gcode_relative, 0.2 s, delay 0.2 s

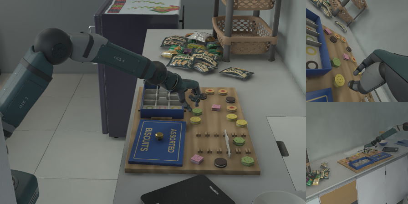R 504 -553 94, 11 -27 -96, 67 -70 27, 8, tips 15 30 124, 15 63 125, 6 44 74. Base. Camera -873 -536 783, 89 8 -44, 9 -100 -1

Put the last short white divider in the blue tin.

G91 G1 X-22.4 Y-18.8 Z-0.5 A3.6 B-3.3 C-6.9 S8.0
